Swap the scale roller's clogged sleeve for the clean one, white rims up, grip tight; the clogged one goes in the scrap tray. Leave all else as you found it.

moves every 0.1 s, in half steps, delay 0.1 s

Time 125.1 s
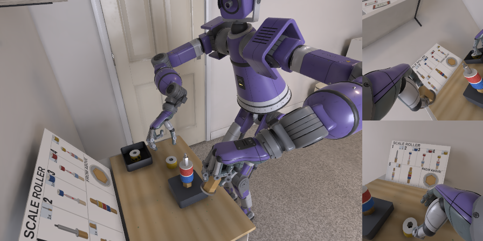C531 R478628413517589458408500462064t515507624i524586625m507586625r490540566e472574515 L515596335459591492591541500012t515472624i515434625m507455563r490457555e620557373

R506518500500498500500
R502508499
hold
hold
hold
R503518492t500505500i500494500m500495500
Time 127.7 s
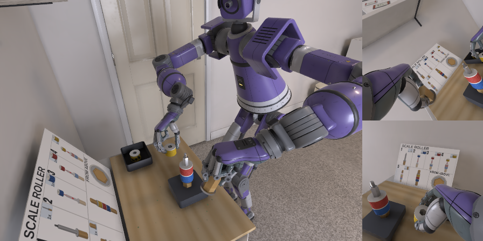C531 R484621402518589458409500459037t515521624i524572625m506574625r490541557e475572504 L515596335459591492591541500012t515472624i515434625m507455563r490457555e620557373

R528396443500496500500
R529404440500494500500t501521495i499490498m500489497r500501499
R532426432t501520495i499491498m500490497
R534458427t502522495i499490498m500489497
R535484429
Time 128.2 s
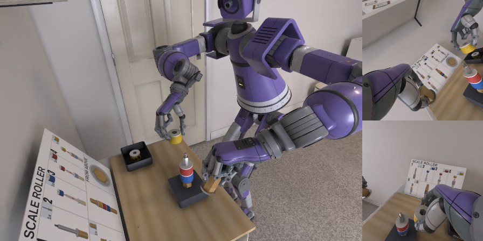C531 R491597386520589459410500456037t515521624i524572625m506574625r490543556e479558489 L515596335459591492591541500012t515472624i515434625m507455563r490457555e620557373

R529502440t502525493i498488497m499487496
R517518463t502528492i498487497m499486496
R507524482t502529491m499485495
R504518494t502525493i499488497m500487496
Rt501519495i499491498m500490497
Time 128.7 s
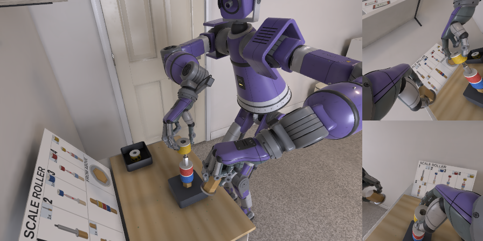C531 R497598373520589459410500456036t515522624i524572625m506574625r490543556e489558477 L515596335459591492591541500012t515472624i515434625m507455563r490457555e620557373

hold
hold
Ri499492498
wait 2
R500502500t501521495i499490498m500489497
R500506500
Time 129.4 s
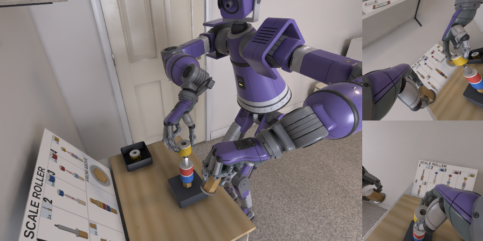C531 R497598373520589459410500456037t515521624i524572625m506574625r490543556e489559477 L515596335459591492591541500012t515472624i515434625m507455563r490457555e620557373

R501510502
R501512502500498500500
R500512500
R500512500
R500512500
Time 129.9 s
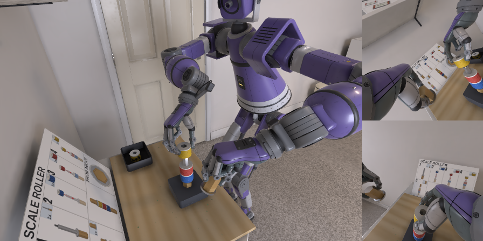C531 R497601373520589459411500455037t515521624i524572625m506574625r490543556e489560477 L515596335459591492591541500012t515472624i515434625m507455563r490457555e620557373

R500512500
R500512500 Lt500485496
R500512500
R500510500
R500510500
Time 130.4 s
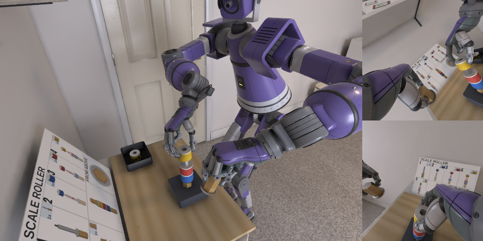C531 R497604373520589459411500455037t515521624i524572625m506574625r490543556e489561477 L515596335459591492591541500012t515472624i515434625m507455563r490457555e620557373

R500512500
R500512500
R500512500
R500512500
R500512500
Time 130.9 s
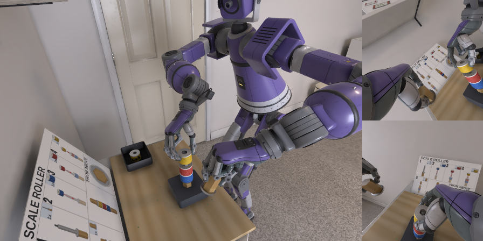C531 R497607373520589459411500455037t515521624i524572625m506574625r490543556e489563477 L515596335459591492591541500012t515472624i515434625m507455563r490457555e620557373

R500512500
R500512500
R500512500
R500510500
R501510502
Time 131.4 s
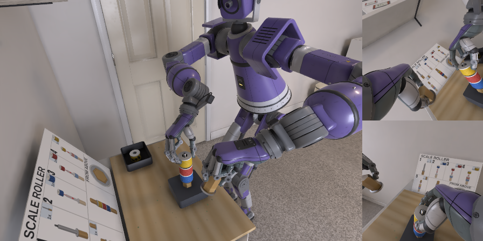C531 R497611373520589459411500455037t515521624i524572625m506574625r490543556e490565477 L515596335459591492591541500012t515472624i515434625m507455563r490457555e620557373

hold
hold
hold
Rt502518496i498492498m500491497 L500498500500488500500
Rt501507499i499497499m500496499 L501496502500474500500
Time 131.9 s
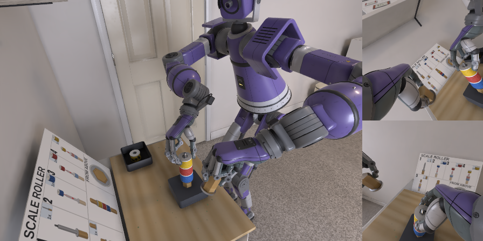C531 R498612373520589459411500455037t515521624i524572625m506574625r490543556e490565477 L515596335459591491591541501012t515472624i515434625m507455563r490457555e620557373

Rt500499500i500501500m500501500 L499492503500464500500
R500500500 L499488503500460500500
R498496501t499499500i500502500m500502500 L497488503500456500500
R496484506t499498500i500502500m500502500 L497488503500452500500
R494474511t500495500i500505500m500505500r500500501 L497486503500446500500e495510498
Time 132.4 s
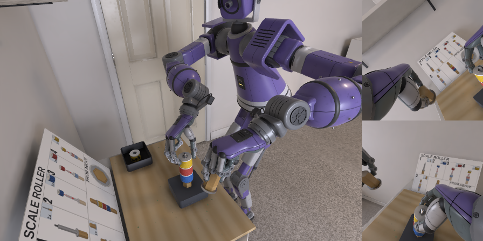C531 R497611373520589459411500455041t515519624i524574625m506576625r490543556e490565477 L515594335464591480587541528012t515472624i515434625m507455563r490457555e624558375

R490464522t500490499i500508500m500508500r500498505 L496484506501442502500
R483452537500502500500t500492500m500506500r500497506 L488484514504434500500
R477446558501504502500t500495500r500498507 L481488527509426501500
R468458583502504504500t500499500i500502500r500499505 L474490546514422503500
R463474602500506506500r500500504 L472498557520422502500e358380477
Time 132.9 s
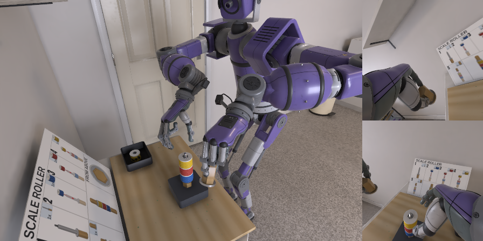C531 R493600383518589459410499457058t515509624i524582625m506583625r490540563e483560484 L513590339480592467554538575012t515472624i516434625m507455563r490457555e614550370

R459484613501508508500 L469500561522424501500
R461488614501508508500 L468502563524424501500
R465490606501508508500r500500501 L468500563525424502500
R468492594500508506500 L468502563525424502500
R474494578502506506500 L470502563525428502500
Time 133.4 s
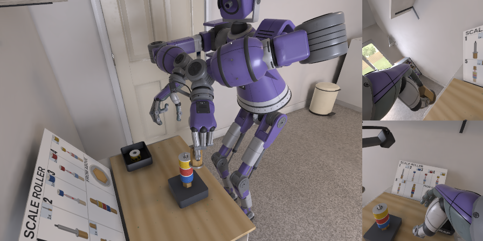C531 R483596411509590457407492463058t515510624i524583625m506583625r490540566e471557507 L506590355495598478491521597012t515472624i516434625m507455563r490457555e578527370

R479494563502504504500 L471502560524432501500
R485496547502504504500 L473502555522436501500
R489498531 L477506549520444502500
R495500515 L483514537516456502500e454516515
L487522525512468502500t502485496e465524508
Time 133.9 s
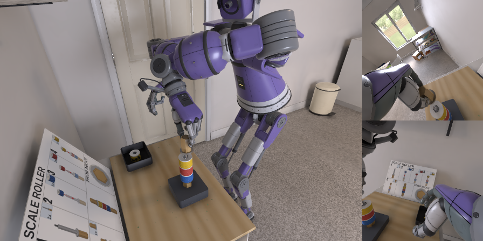C531 R479595425505590457406489466058t515510624i524583625m506583625r490540566e468556521 L499591370500600496439503579012t515472624i516434625m507455563r490457555e555525377

L495526513504482500500
L498524505502494499500
L500512500
L500504500
hold
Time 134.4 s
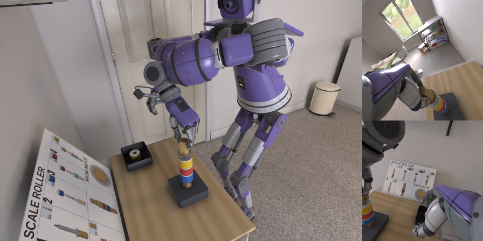C531 R479595425505591458406489466058t515510624i524583625m506583625r490540566e468556522 L498596372500600500430500572012t515472624i516434625m507455563r490457555e550529378

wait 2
L500500500
L501502502
L502504504501506502500
L502504504500520500500
L502502499500534500500
L502502499500540500500
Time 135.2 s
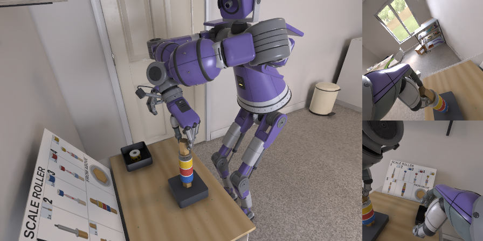C531 R479595425505591458406489466058t515510624i524583625m506583625r490540566e468556522 L498597373500600500435500576012t515472624i516434625m507455563r490457555e552529378

L502504499500540500500
L500504500500538500500
L500504500500540500500
L502504499500540500500
L502504499500540500500
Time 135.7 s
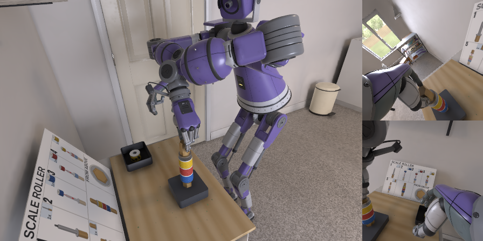C531 R479595425505591458406489466058t515510624i524583625m506583625r490540566e468556522 L498598373500600500470500595012t515472624i516434625m507455563r490457555e558527375

L499506498500538500500e529506488
L499508498501532502500
L500504500501518502500
hold
L500500500
